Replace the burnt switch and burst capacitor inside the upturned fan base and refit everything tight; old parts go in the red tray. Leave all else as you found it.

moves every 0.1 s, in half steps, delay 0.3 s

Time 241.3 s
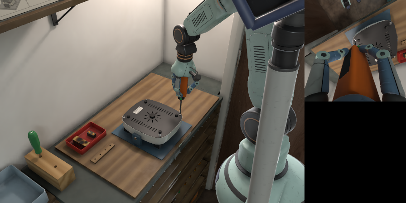C538 R531668484500600500400500503037t500474645i525504645m483523645e569552427

hold
R495484492
R486472480
R473478459499502502500i454482461m538466462
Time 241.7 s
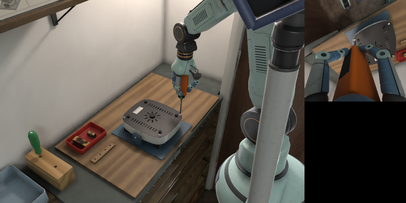C538 R531667484500600499400500503037t500474645i525504645m483523645e569552427

R459490439499504502500
R444494423
R437494409500504500500
R435494406499506502500
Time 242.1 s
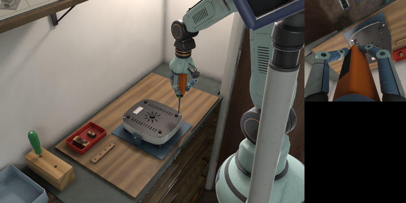C538 R526663478499600499400499504037t500474645i525504645m483523645e571551422

R440494412
R457498438497502501500
R475502465497502501500
R488502482497502501500
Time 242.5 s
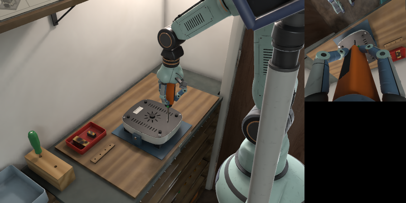C538 R513662460499600500400499508037t500474645i525504645m483523645e572550419

R495500492
hold
hold
hold
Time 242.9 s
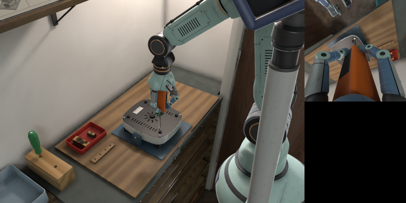C538 R508662453499600499400499509037t500474645i525504645m483523645e571550419

hold
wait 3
R501510503
R503522503
R503526503m538467462
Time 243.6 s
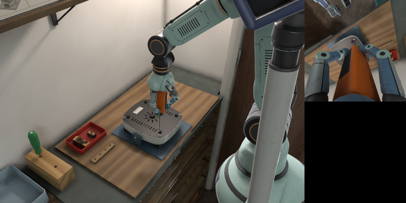C538 R508662452499600499400499509037t500474645i525504645m483523645e571550419

R503522503
R502520501
R500518500
R500518500
